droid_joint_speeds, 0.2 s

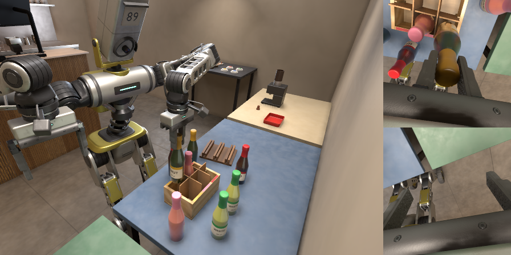R joints 147 70 -124 108 -67 104 -144, 360 -350 341, 0 0 -100, 0 -100 0, 110. L joints 116 7 -104 83 -63 83 77, 429 -25 276, 0 -1 -100, 11 -99 1, 28. Torso joints 427. Base. Camera 847 -430 663, -58 65 -49, 73 68 4

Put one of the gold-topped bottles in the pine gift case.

[0.00, 0.00, 0.00, 0.00, 0.00, 0.00, 0.00, 0.00, -0.17, 0.02, -0.12, 0.13, -0.16, -0.21, 0.07, 0.84, 0.000, 0.000, 0.000, 0.00]
